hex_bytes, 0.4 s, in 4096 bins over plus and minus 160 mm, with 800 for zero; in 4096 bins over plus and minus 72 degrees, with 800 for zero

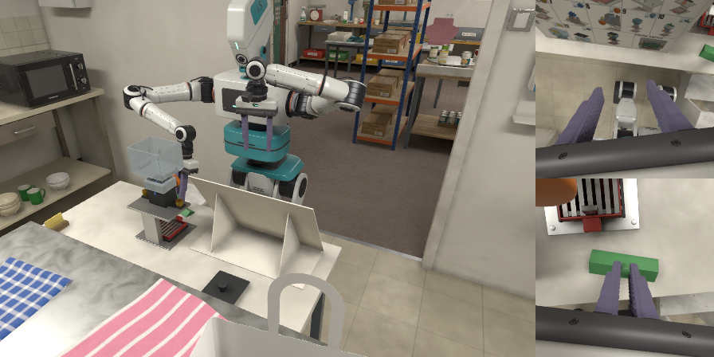R -346 754 1210, -15 97 -19, -77 0 63, 13. L -33 492 1111, 0 100 0, -98 0 19, 66. Base. Camera 810, 0 48 88, 100 0 0

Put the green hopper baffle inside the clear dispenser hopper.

83080173C800800800FF78008008008008008007CA800800800
